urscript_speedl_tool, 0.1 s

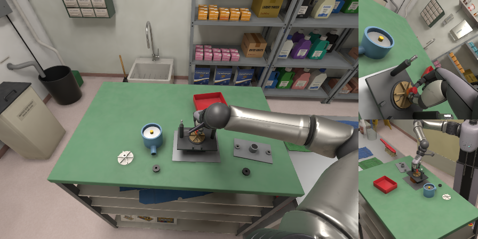R 69 513 410, 0 100 0, -22 -1 98, 5, tips 13 26 103, 14 52 104, 5 36 61, -8 34 54. Base. Head -22 48. Camera 619, 0 74 67, 100 0 0

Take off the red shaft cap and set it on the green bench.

speedl(in_tool([0.000, 0.000, 0.000, 0.00, 0.00, 0.00]), a=5)
rq_move(240)
set_thumb([-0.016, -0.170, 0.046])
set_index([-0.026, 0.150, 0.044])
set_middle([0.002, 0.000, 0.038])
set_ring([0.002, 0.001, 0.029])
set_base([0.000, 0.000, 0.00])
set_head([0.00, 0.00])
